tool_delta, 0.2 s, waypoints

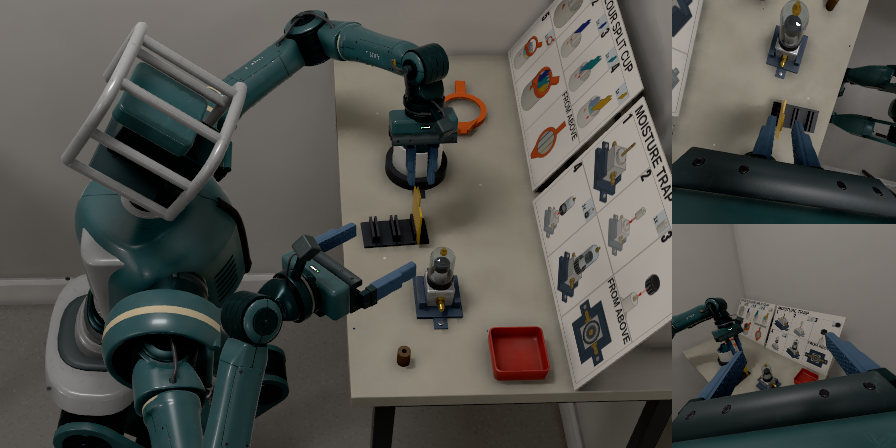R 68 1055 891, 77 12 63, 64 -20 -74, 110. L 164 1276 1249, 2 95 -30, -100 -1 -10, 23. Base. Camera 2274, 1 75 67, 100 -1 0

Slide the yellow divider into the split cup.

L497500511500500500500 B500500500
